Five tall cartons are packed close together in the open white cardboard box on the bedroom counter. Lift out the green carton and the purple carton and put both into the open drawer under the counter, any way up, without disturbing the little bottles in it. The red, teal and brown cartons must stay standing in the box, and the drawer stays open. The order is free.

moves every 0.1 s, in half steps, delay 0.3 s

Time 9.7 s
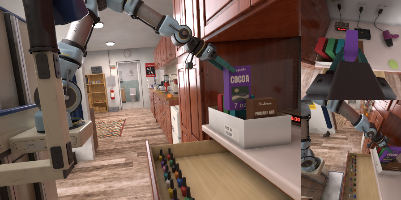C507 R579503424578562505507500400041e452419413

R425516498
R436534502
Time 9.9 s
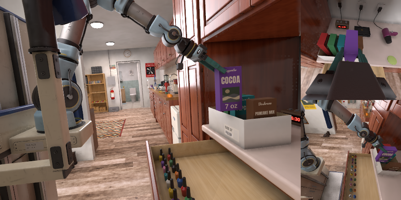C507 R570503424578562505507500400041e444417413

R455570510
R473598514499500498500
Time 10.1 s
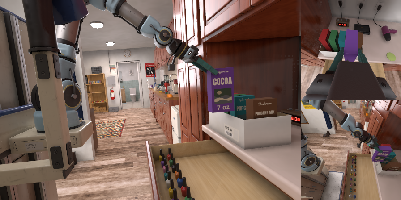C507 R561504423578562505507500400041e437415412

R484610515
R487610515500498500500
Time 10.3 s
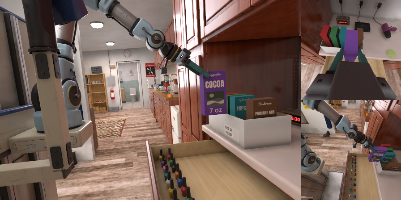C507 R554508423579562505507500400041e433415412

R488610514
R490610510
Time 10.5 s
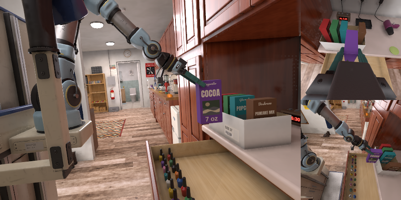C507 R551518425579561505507500400041e437416416

R491612507
R494610505
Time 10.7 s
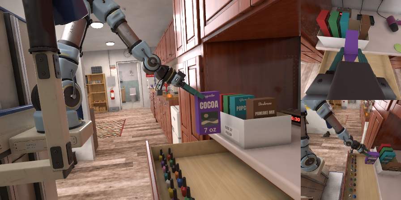C507 R550531427579561505507500400041e445420422

R497606502
R499600498500498500500
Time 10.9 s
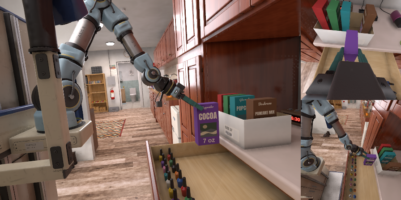C507 R549543428579561506507500400041e453426430

R499586498
R499568498
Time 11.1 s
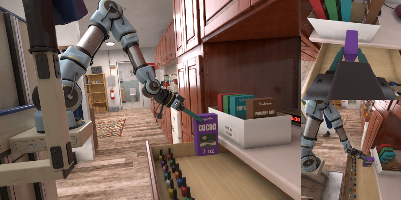C507 R548555428579561506507500400041e462435438

R499548498
R499534498
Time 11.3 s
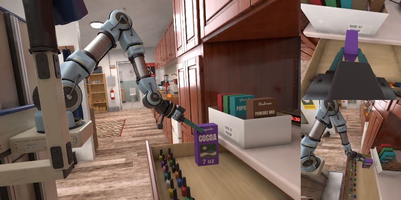C507 R548566429579561506508500400041e470444444

R498526501
R499518498
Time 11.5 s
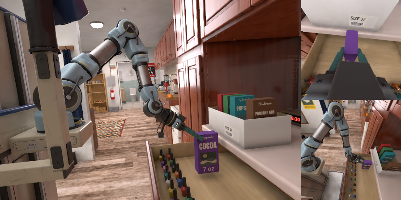C507 R548574429579561507508500400041e475452448

R499508498
R499506498500500503500
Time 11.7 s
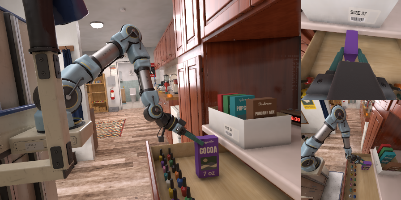C507 R548579428579561506508500400041e477456450

hold
R499506498
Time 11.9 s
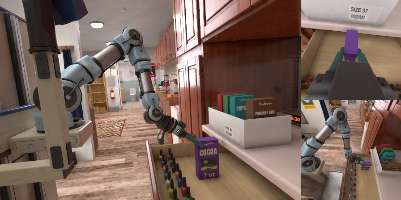C507 R548580428579561506508500400042e478458451

R499506498500500503507
hold
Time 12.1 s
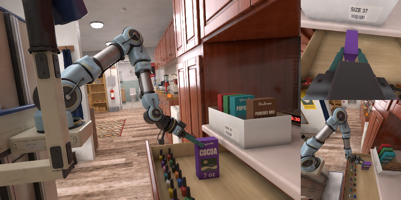C507 R548580429579561506508500400042e478458451

R502500499
R500494500
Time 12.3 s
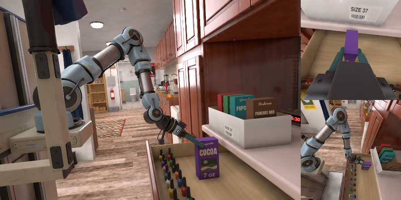C507 R548580429579561506508500400041e478458451

R497486500
R494472499
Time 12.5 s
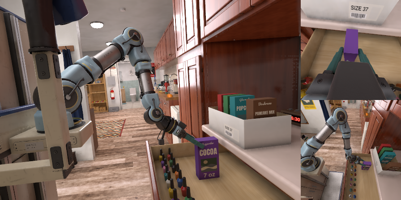C507 R548581428579561506508500400049e479458451

R494450499
R497428502
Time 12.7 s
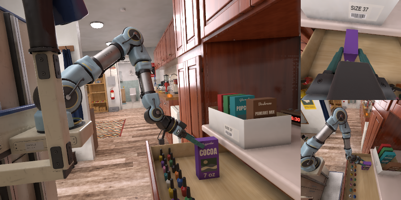C507 R548581428579562506508500400049e478458450

R507412512
R524410527
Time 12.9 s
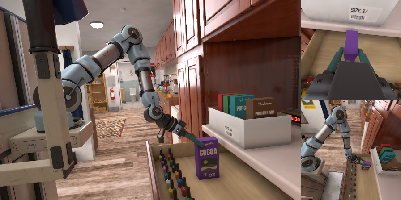C507 R548578429578562506508500400049e477455449

R542414544
R554418549500502500500
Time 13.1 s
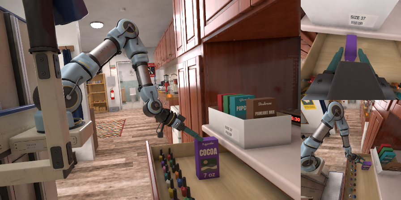C507 R547571429578562506508500400049e472448446

R558420554
R558420554
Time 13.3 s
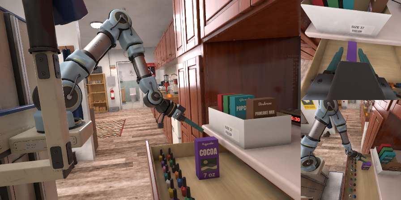C507 R550561432578562506508500400049e466440442

R558422554
R556422552
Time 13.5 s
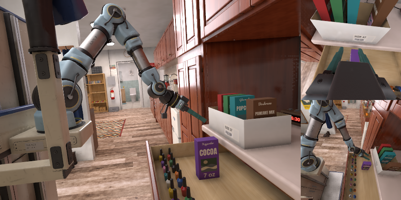C507 R555552437578562506508500400049e461435440

R556430545500502497500
R553444532
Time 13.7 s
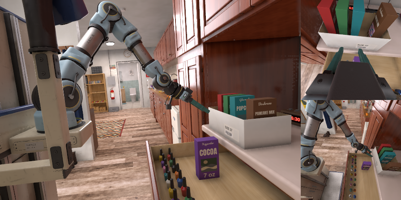C507 R562544443578562506507500400049e457433439

R546460520
R536472507500500500500
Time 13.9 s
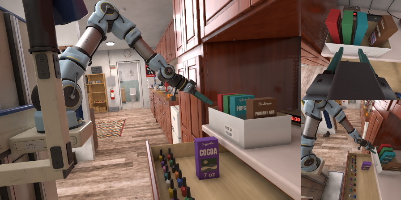C507 R568536449578562506507500400049e455433440

R524482501
R514490499
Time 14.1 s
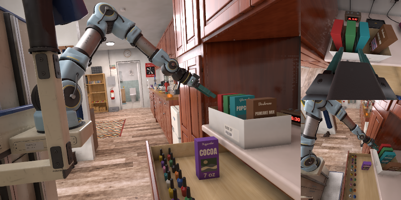C507 R574530453579561505507500400049e454434442

R507494499
hold
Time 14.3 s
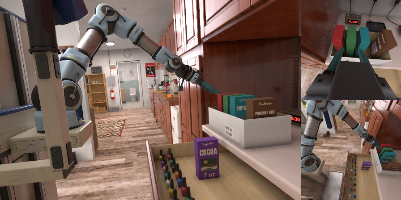C507 R578527454579562505506500400049e455434442

hold
hold
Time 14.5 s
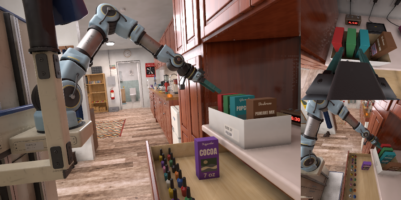C507 R580526454579562505507500400049e456435442

hold
R513508500
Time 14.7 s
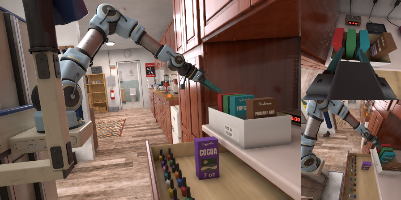C507 R580525454579561505507500400049e457435442

R526520500
R533528500
R537528502
R540530502
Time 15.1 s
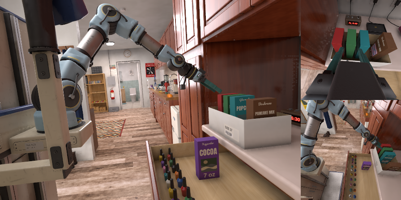C507 R581526454579561505507500400049e458435442

R538530500
R530522499
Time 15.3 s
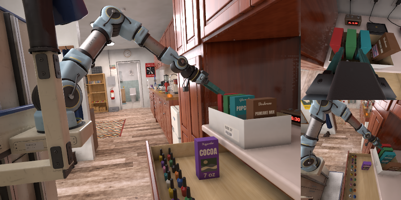C507 R585529454579561505506500400049e462438443

R521516501
R513510500
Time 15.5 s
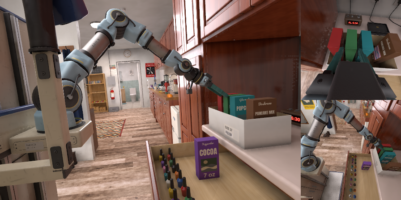C507 R589533455579562505506500400049e466441443

R506504501
R502500499
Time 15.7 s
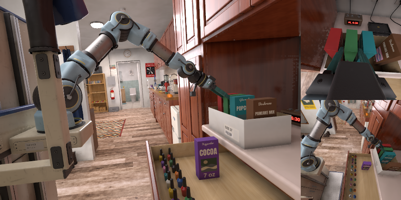C507 R593536455579561505506500400049e470443443

hold
hold
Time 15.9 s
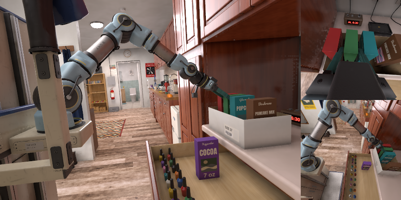C507 R594537455579561505506500400049e472445443

hold
R499498498500500500497
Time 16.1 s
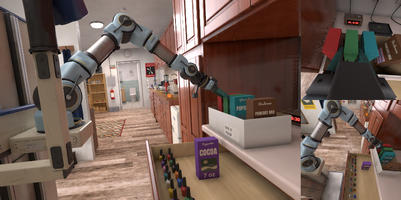C507 R595537455579561505507500400049e472445443

hold
R499498498500500500497
hold
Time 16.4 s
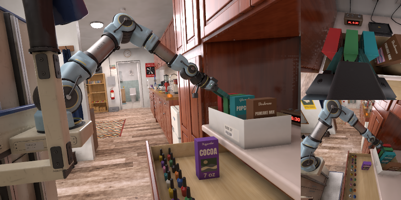C507 R595537455579561505507500400049e472445443

R500498500500500500497
hold
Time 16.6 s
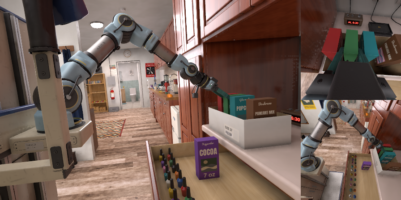C507 R595537455579561505507500400043e472445443

R499498498500500500497
hold
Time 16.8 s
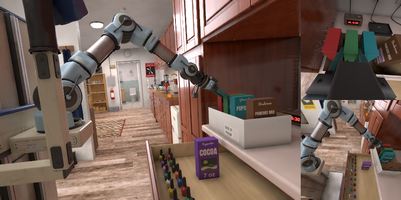C507 R595537455579561505507500400042e472445443

R499490498
R497474500
R494448499
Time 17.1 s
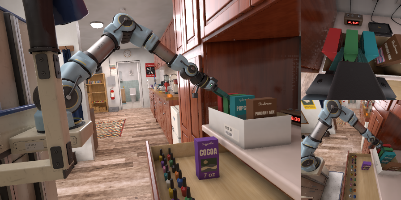C507 R595537455579561505507500400041e472445443

R492424499
R489408499
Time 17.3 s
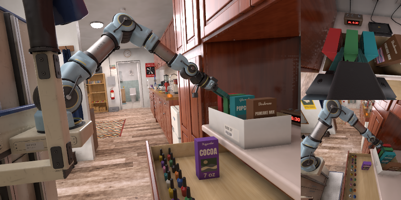C507 R595536455578562505507500400041e472445443

R489402499
R489410499
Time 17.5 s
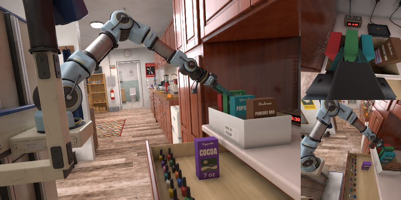C507 R594530455578562505507500400041e470443442

R492424499
R494442499
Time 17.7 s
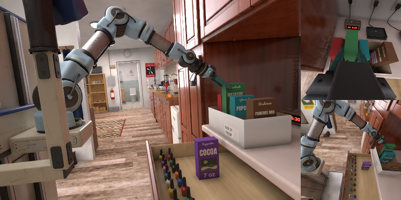C507 R593520455578562505507500400041e466439441

R494458499
R496476498
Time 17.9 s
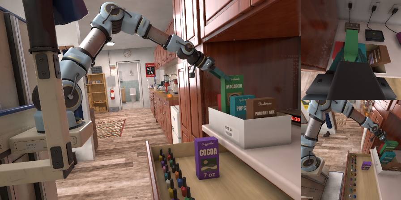C507 R592511455578562505507500400041e462435439

R499488498
hold
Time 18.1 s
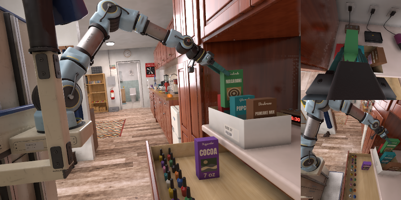C507 R591506455578562505507500400041e459433438

hold
R480498498
